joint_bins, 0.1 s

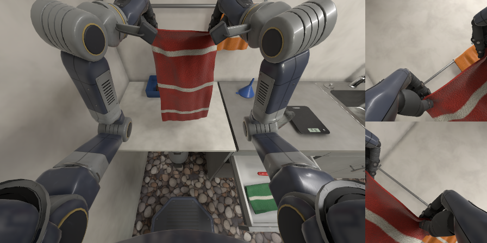R joints 10 71 -19 111 20 -90 18, 552 -92 764, 71 21 -67, 64 18 74, 0, tips 15 40 125, 22 51 126, 4 51 126, -13 47 122, -27 48 109. L joints 4 70 -14 111 16 -92 13, 552 89 763, 71 -21 -67, -65 19 -74, 0, tips 15 -38 125, 21 -51 126, 2 -48 125, -13 -47 122, -28 -49 109. Torso joints 651. Base. Head 0 52. Camera 111 0 883, 61 0 -79, 0 -100 0

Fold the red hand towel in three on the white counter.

128 128 128 128 128 128 128 0 128 128 128 128 128 128 128 128 128 128 128 128 128 128 128 128 128 128 128 128 128 128 0 128 128 128 128 128 128 128 128 128 128 128 128 128 128 128 128 128 128 128 128 128
